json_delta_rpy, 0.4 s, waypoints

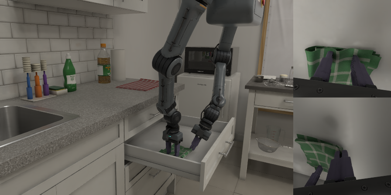R 176 -65 645, 34 30 -89, -93 -3 -37, 3. L 249 32 635, -1 -8 -100, 99 -15 0, 40. Base. Camera -233 1101 1220, 50 -83 -24, -85 -52 1

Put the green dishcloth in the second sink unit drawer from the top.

{"right": {"position": {"x": -2.7, "y": 0.7, "z": 0.0}, "rotation": {"roll": -0.7, "pitch": 0.1, "yaw": 2.1}, "grip": 0.00}, "left": {"position": {"x": -6.5, "y": 3.1, "z": -2.0}, "rotation": {"roll": 0.0, "pitch": 0.0, "yaw": 0.8}}, "base": {"forward": 0.2, "left": 0.0, "turn_left": 0.0}}
